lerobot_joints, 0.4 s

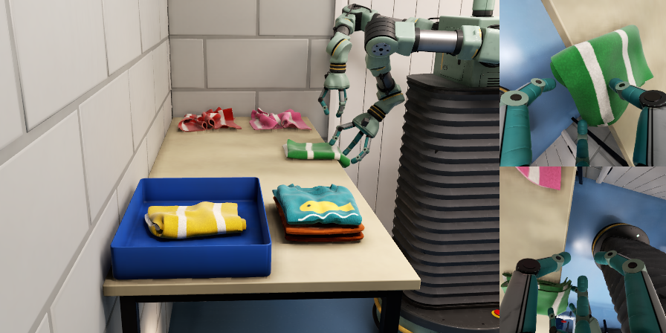R joints 106 46 -119 119 -113 83 67, 428 -226 99, 0 0 -100, -94 34 0, 42, tips 0 -29 146, 25 14 147, -25 14 146. L joints 98 -7 -137 119 -164 91 121, 447 -3 11, 63 4 -78, 78 2 63, 91, tips 0 53 147, 46 -27 147, -46 -27 146. Torso joints 329. Base. Camera 922 1634 506, -9 -95 -31, -100 9 1
{"right_j1.pos": 105.8, "right_j2.pos": 45.5, "right_j3.pos": -118.9, "right_j4.pos": 119.2, "right_j5.pos": -112.6, "right_j6.pos": 82.7, "right_j7.pos": 66.8, "right_grip.pos": 30, "right_thumb_x.pos": 0.0, "right_thumb_y.pos": -29.3, "right_thumb_z.pos": 146.3, "right_index_x.pos": 25.1, "right_index_y.pos": 14.4, "right_index_z.pos": 146.6, "right_middle_x.pos": -25.2, "right_middle_y.pos": 14.2, "right_middle_z.pos": 146.5, "left_j1.pos": 97.8, "left_j2.pos": -7.5, "left_j3.pos": -137.0, "left_j4.pos": 119.2, "left_j5.pos": -164.4, "left_j6.pos": 91.1, "left_j7.pos": 120.8, "left_grip.pos": 64, "left_thumb_x.pos": 0.0, "left_thumb_y.pos": 53.0, "left_thumb_z.pos": 146.5, "left_index_x.pos": 46.0, "left_index_y.pos": -27.1, "left_index_z.pos": 146.8, "left_middle_x.pos": -46.4, "left_middle_y.pos": -27.4, "left_middle_z.pos": 146.3, "t1.pos": 329.5, "forward.pos": 0.0, "left.pos": 0.0, "turn_left.pos": 0.0}

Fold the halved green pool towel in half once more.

{"right_j1.pos": 105.9, "right_j2.pos": 45.5, "right_j3.pos": -118.8, "right_j4.pos": 119.2, "right_j5.pos": -112.6, "right_j6.pos": 82.8, "right_j7.pos": 66.8, "right_grip.pos": 30, "right_thumb_x.pos": 0.0, "right_thumb_y.pos": -30.0, "right_thumb_z.pos": 146.1, "right_index_x.pos": 25.0, "right_index_y.pos": 14.3, "right_index_z.pos": 146.7, "right_middle_x.pos": -24.8, "right_middle_y.pos": 14.1, "right_middle_z.pos": 146.4, "left_j1.pos": 97.0, "left_j2.pos": -9.0, "left_j3.pos": -139.7, "left_j4.pos": 117.0, "left_j5.pos": -164.2, "left_j6.pos": 88.2, "left_j7.pos": 123.5, "left_grip.pos": 64, "left_thumb_x.pos": 0.0, "left_thumb_y.pos": 53.4, "left_thumb_z.pos": 146.8, "left_index_x.pos": 45.8, "left_index_y.pos": -26.8, "left_index_z.pos": 146.8, "left_middle_x.pos": -46.0, "left_middle_y.pos": -27.6, "left_middle_z.pos": 146.5, "t1.pos": 328.7, "forward.pos": 0.1, "left.pos": -0.1, "turn_left.pos": 0.0}
